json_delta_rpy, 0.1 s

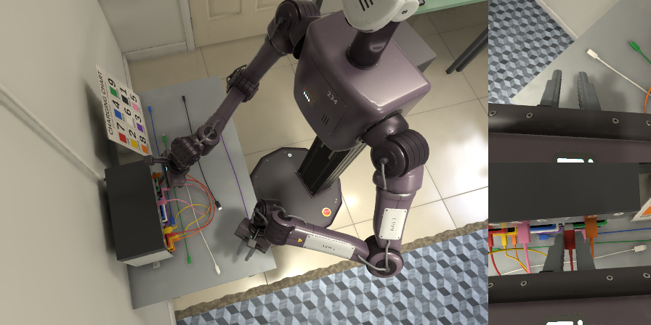R 592 -96 205, 46 -11 -88, -23 -97 0, 14. L 468 219 119, 52 28 -81, 48 -88 0, 21. Base. Camera 566 312 1255, -21 -30 -93, -88 48 4

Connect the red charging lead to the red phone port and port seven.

{"right": {"position": {"x": 3.2, "y": -0.6, "z": 0.2}, "grip": 0.00}}
